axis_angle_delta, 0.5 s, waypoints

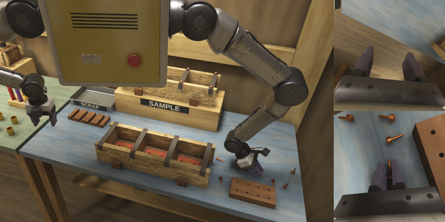R 22 -547 23, -31 -64 -71, -90 43 0, 14. L 130 345 190, 0 0 -100, 0 -100 0, 61. Base. Camera -714 -141 888, 80 -2 -60, 0 -100 2

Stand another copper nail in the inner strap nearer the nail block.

right position: -0.2 1.7 7.8; rotation: 0.58 -0.39 -0.72 5.3; gripper: 0.0
left position: 0.0 0.0 0.0
